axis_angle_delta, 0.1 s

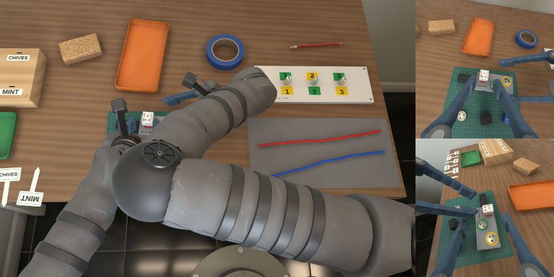R 519 -325 76, 66 33 -67, 45 -89 0, 86. L 555 -272 95, 30 -58 -75, -89 -45 0, 41. Camera 294 -80 815, 14 -32 -94, -87 -50 4

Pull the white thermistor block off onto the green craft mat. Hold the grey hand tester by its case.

right position: 0.9 0.5 -1.8; rotation: 0.20 -0.98 0.00 0.5
left position: 0.8 -1.6 -1.5; rotation: -0.12 0.70 -0.71 0.7
